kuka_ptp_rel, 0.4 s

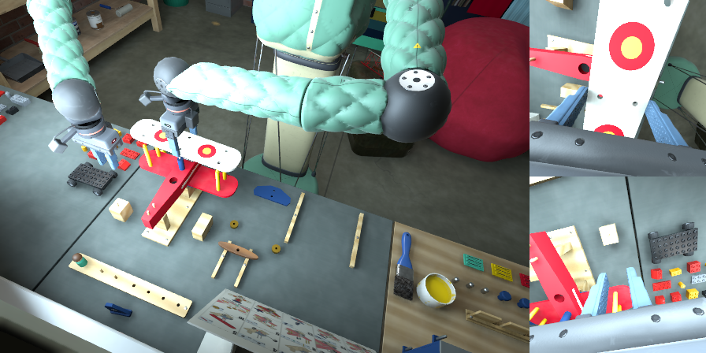R joints 64 59 -80 108 73 -82 -131, 711 -348 206, 0 0 -100, 0 -100 0, 28. L joints 84 10 -104 107 -101 77 8, 577 -186 233, 0 -1 -100, -100 2 0, 85. Torso joints 840. Base. Camera 1080 186 854, -60 -15 -78, -35 93 9

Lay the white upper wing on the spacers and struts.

R: PTP_REL {A1 0.02, A2 -0.04, A3 -0.01, A4 0.04, A5 -0.04, A6 -0.05, A7 0.08}
L: PTP_REL {A1 -0.26, A2 -0.71, A3 -0.14, A4 -0.54, A5 -0.53, A6 0.00, A7 1.44}
L: GRIP(74.6)
